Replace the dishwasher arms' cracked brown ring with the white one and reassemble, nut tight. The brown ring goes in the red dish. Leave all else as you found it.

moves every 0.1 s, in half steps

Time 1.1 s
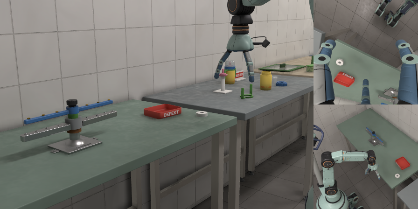C513 R575552594500600499434500425142t500418647i571541647m429541647e613468519

hold
B503501500
B511504500
B521508500
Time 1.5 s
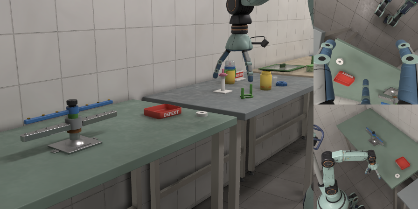C513 R573552595500600499434499425142t500418647i571541647m429541647e611468520

B532513500
B541516500
B550519500
B556522500
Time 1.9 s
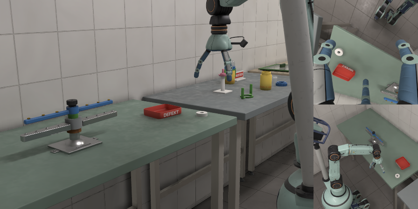C513 R554552602500600499434499425142t500418647i571541647m429541647e594468526

B560524500
B562524500
B562524500
B559523500
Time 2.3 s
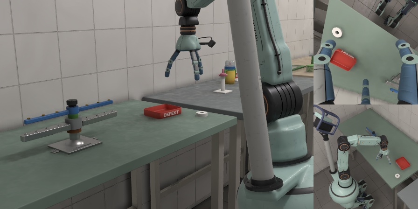C513 R526552612500600499434499425142t500418647i571541647m429541647e567468536

B556522500
B551520500
B544517500
B535514500
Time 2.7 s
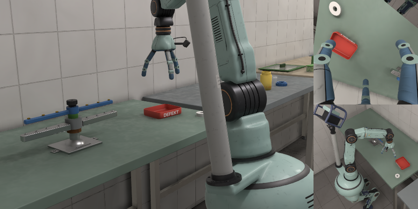C513 R504553620501600499434500425142t500418647i571541647m429541647e545468544

B526510500
B515506500
hold
hold
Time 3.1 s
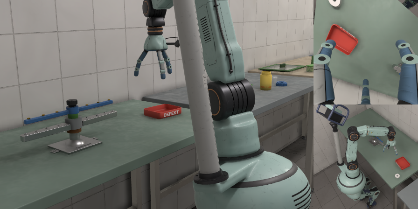C513 R499552622501600499434500425142t500418647i571541647m429541647e537468547

R493496488501506502500t500502500i498499500m502499500 B500500500
R474494476503514501500t500512500i490494500m510494500
R453492461503524501500i490494500m510494500
R443488448501530502500t500510500i491495500m509495500
